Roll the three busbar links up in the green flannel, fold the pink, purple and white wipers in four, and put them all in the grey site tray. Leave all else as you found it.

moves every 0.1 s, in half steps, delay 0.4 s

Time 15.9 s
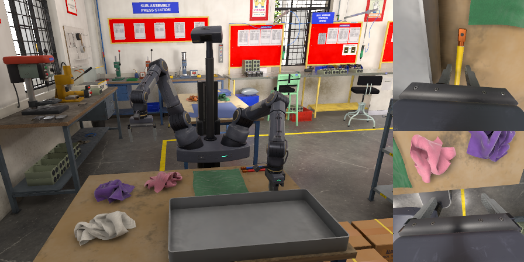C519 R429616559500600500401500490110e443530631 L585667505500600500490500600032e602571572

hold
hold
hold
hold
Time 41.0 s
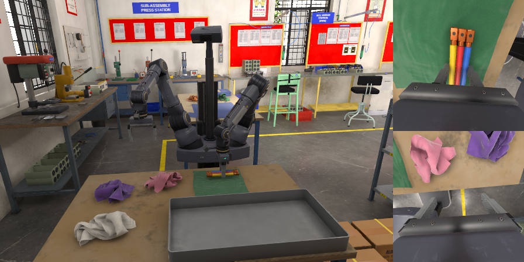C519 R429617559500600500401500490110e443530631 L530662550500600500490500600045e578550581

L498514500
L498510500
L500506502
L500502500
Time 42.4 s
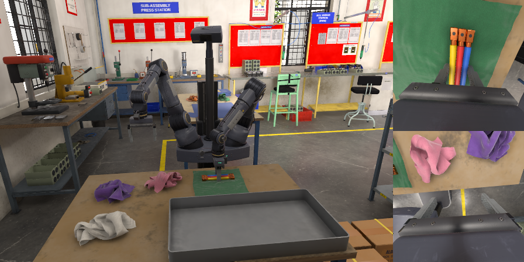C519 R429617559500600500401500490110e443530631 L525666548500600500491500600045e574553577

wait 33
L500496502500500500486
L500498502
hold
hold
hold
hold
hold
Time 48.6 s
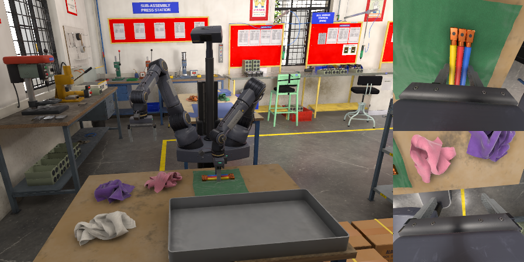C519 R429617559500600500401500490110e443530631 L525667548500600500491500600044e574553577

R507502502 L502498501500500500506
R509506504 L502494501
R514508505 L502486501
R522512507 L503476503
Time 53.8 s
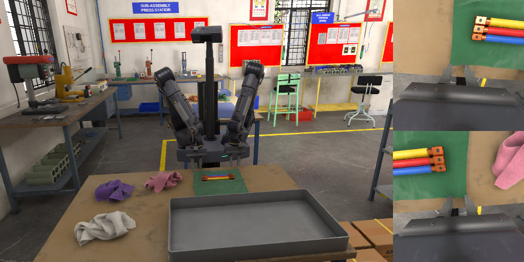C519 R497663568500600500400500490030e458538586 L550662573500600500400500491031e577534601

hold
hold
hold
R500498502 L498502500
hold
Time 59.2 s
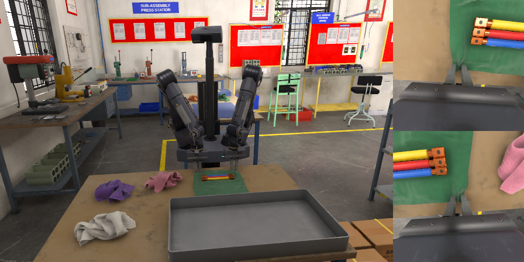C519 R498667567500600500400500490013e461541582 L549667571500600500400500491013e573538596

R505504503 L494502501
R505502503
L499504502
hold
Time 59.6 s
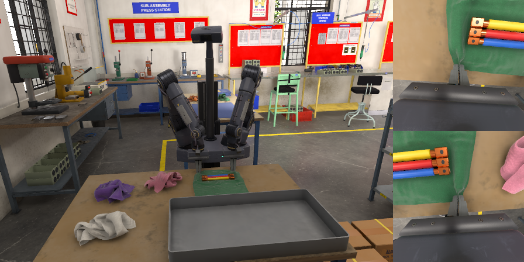C519 R500667567500600500400500491002e462541581 L547667571500600500400500491002e572538595

R501504504
L499502502
hold
R500502502
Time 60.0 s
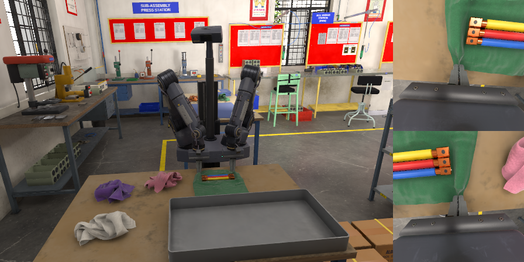C519 R500667567500600500400500491001e462541581 L547667571500600500400500491002e571538595

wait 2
R500496502502500500500 L500498502502500501500
R502490500506500501500 L500490500504500501500
R501480498510500500500 L501482496507500502500
R501474496511500502500 L501474494511500502500
R500474492513500501500 L500474492513500501500
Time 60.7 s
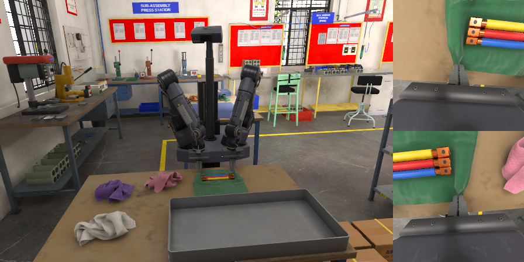C519 R500667567500600500400500491001e462541581 L547667571500600500400500491002e571538595

R502474489515500503500 L500474492515500501500
R501476487517500502500 L502476489517500502500
R503476487519500502500 L503476487519500504500
R503478485521500501500 L503480485521500503500
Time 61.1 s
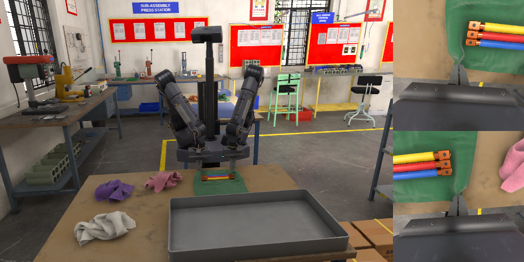C519 R500663566499600506400500491001e459541582 L547663570499600506400500491002e575538596

R502482483523500503500 L502482483523500503500
R502486481523500503500 L502484481523502503500
R504488481523500503500 L504486481521500503500
R503488479523500503500 L503490479521500503500
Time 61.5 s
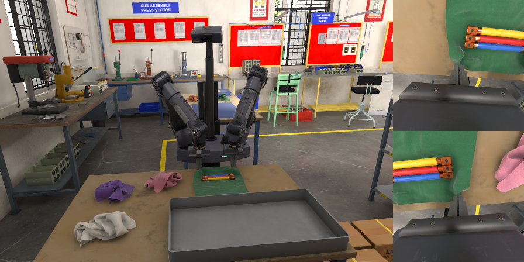C519 R501658563498598519400500491001e456543580 L547658567497598519400499490002e580539594

R503490477523500503500 L503490477523500503500
R503494477521500503500 L503492477523500503500
R503496479521500503500 L503494479523500503500
R503496479521500503500 L503498479521500503500
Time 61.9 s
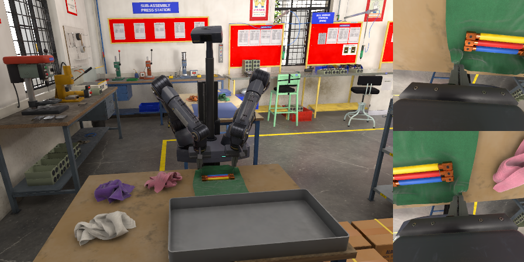C519 R501655559497594535400500491001e456548574 L548655563496594534400499491002e582543589

R503498477521500503500 L503500479521500501500
R501502479521500501500 L503502479521500501500
R501506479521500501500 L503504479521500501500
R504508481519500502500 L503508479519500502500
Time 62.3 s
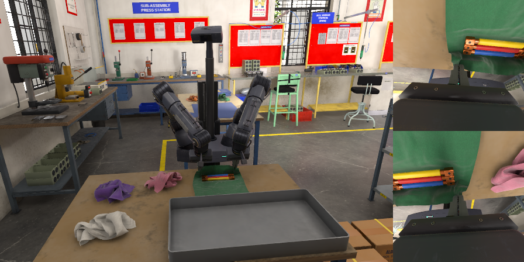C519 R502654553495587550400499491001e458554567 L548654558494587550400499491002e581550581

R504510483517500504500 L502510481517500502500
R503510485517500502500 L503510485517500502500
R501510487515500503500 L501510487515500503500
R502512489515500501500 L502514489515500503500
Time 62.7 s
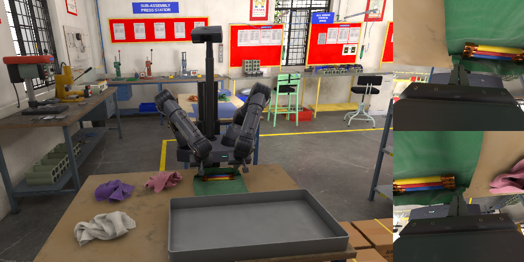C519 R502654548494578562400500491001e461563560 L549654553493578562400499490002e580559573

R502514491515498501500 L502514489515500501500
R500514492511500502500 L502512491511500502500
R501510494507500502500 L501508496506500501500
L500504500504500501500
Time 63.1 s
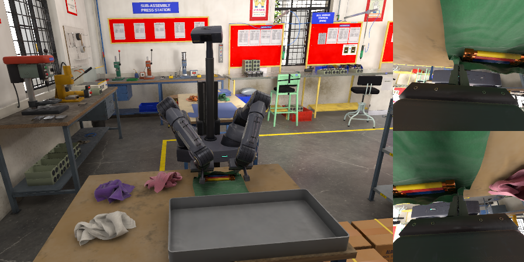C519 R503657545493570571400499491001e465572555 L549657549492570571400498490002e578568567

hold
hold
hold
R500500502500500500510 L500500502500500500510
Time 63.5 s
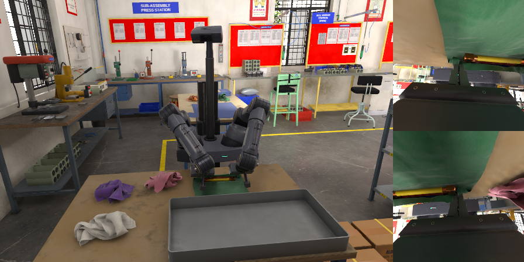C519 R503659543492564576400499490001e467579551 L549659547492565576400499490002e577575563

R500500502502500500508 L500500502500500500508
hold
hold
hold
hold
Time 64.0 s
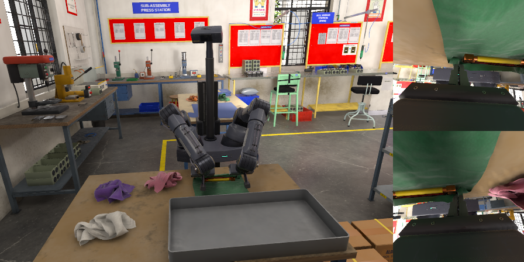C519 R503659543492564576400499490001e468579551 L549659547491564576400498490002e577576563

hold
hold
R500498502498500500510 L500498502498500500510
hold
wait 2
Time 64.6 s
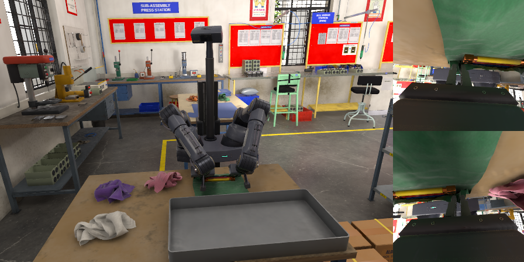C519 R503659543492564577400499490009e468579551 L549659547491564576400498490009e577576562

hold
hold
hold
hold
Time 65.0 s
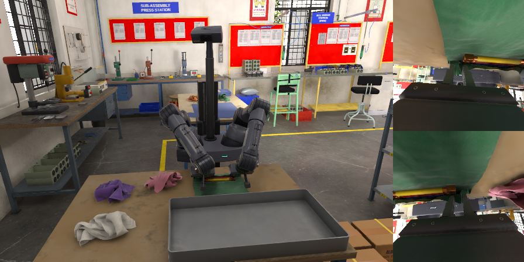C519 R503659543492564576400499490019e468579551 L549659547491564576401498490019e577576563

R500496500500500500511 L500496500500500500511
R499492496498500499500 L501492498498500499500
R500486492494500499500 L502486493494500499500
R498478484489500498500 L504478485489500498500
R499472478487500499500 L505474478487500499500
R499474471485500497500 L506474472485500497500
R500482467483500498500 L507482468483500498500
R499490461481500498500 L505490462481500498500
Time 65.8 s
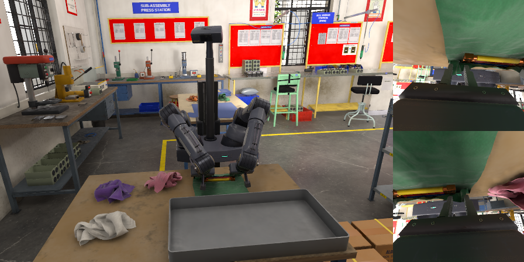C519 R503658542492565575400499490030e467578551 L549658546492566575401498490030e577575563

R498498451477500497500e498498500 L507498451477500497500
R499500436470500497500e498498500 L507500437470500497500
R498502424466500496500 L509502426466500496500
R500502416462500497500 L509502418462500497500
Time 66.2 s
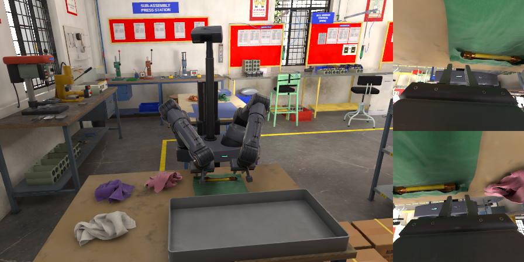C519 R503654537493572569400499490030e467574553 L550654541492572569400499490030e577571565

R499504418464500496500 L509502420464500496500
R500502422464500496500 L510502423466500496500
R499502438472500496500 L508502440472500496500
R499500455479500497500 L506502455479500497500
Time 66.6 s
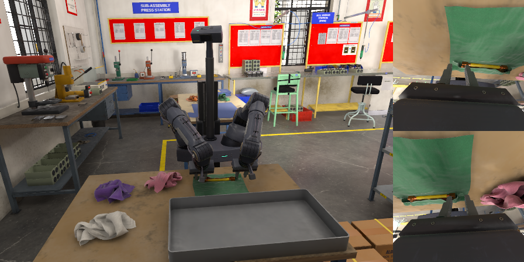C519 R502653523495585553400500490030e467573554 L552653528494585552400499490030e576570565

R498500476487500499500 L504500474487500499500
L502500491494500499500
R500498500
hold
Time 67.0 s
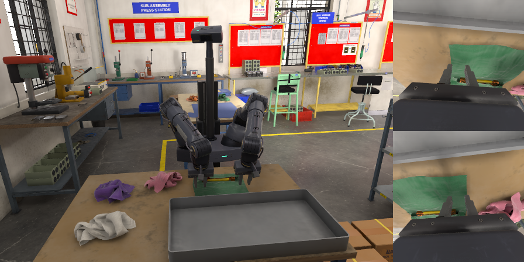C519 R502654507497595531400500491030e468572554 L554654512496595531400499491030e575570565

R500500502 L499498502
hold
hold
R501500504
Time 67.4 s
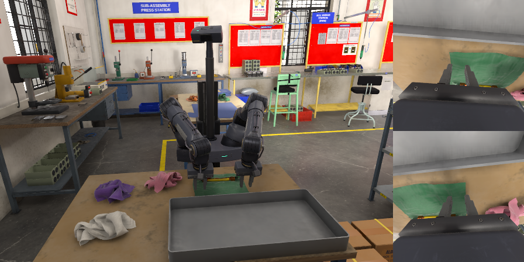C519 R502654504497596526400500491030e468572554 L554654509497597526400499491030e574570565

hold
hold
hold
R498508499500500500497 L502508500500500500496
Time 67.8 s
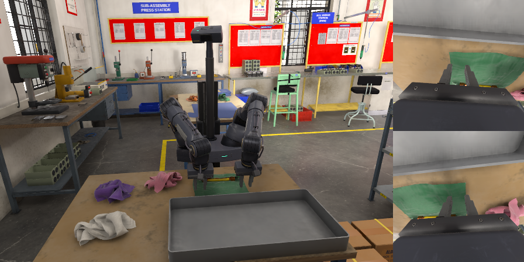C519 R502654504497596526400500491030e468572554 L554654509497597526400499491030e574570565

R497520495 L505520497
R494532491 L509534494
R494538491 L508538492
R497536497498500500495 L505536495
R500532500 L502530500500500500496
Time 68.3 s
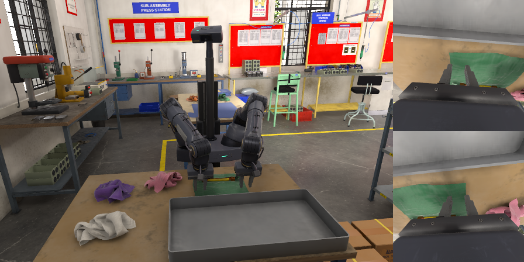C519 R502655504497596526400500491030e468572554 L554655509497597526400499491030e574571565

R500522502 L500522502
R499516502 L500516502
R500508502 L500508502
R500502502
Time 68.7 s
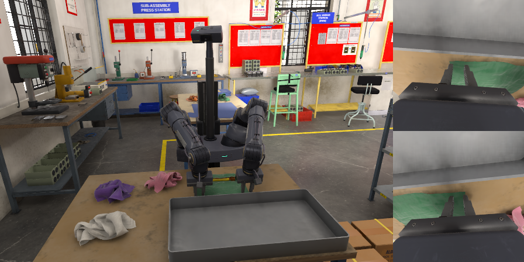C519 R501663502497597526400500491022e469577552 L555663507497596526400499491022e574576563

L500500502
hold
hold
hold
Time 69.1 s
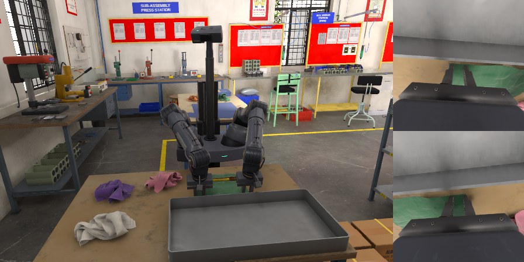C519 R501666502497597526400500491022e469578551 L555666507497596526400499491022e574578562

hold
R500504502 L500502502
L501504504
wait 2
L500506502
R499506504
hold
R500504502502500500494 L501504504500500500494
L499504502
R501504504
